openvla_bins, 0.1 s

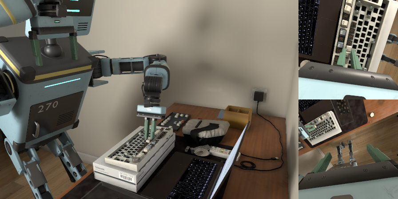R -278 -125 735, 3 95 31, -61 26 -75, 110. L 2 146 988, -8 100 2, -89 -7 45, 15. Base. Camera 1319, -2 -95 -31

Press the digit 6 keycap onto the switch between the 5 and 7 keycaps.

128 128 128 128 128 128 255 128 129 128 128 129 127 31 128 128 128
